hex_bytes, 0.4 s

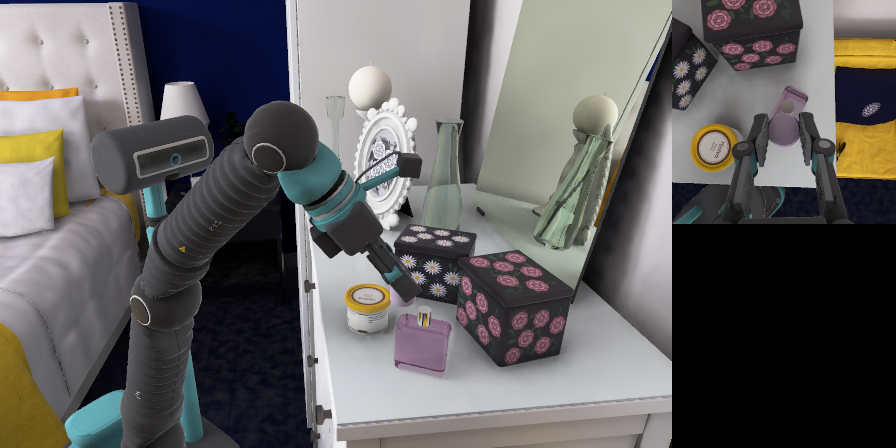R 79 314 546, 60 80 10, 16 0 -99, 29. Camera 1417, 0 40 92, 100 1 0

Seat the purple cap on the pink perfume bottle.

80C8188028057FC7F4CA9
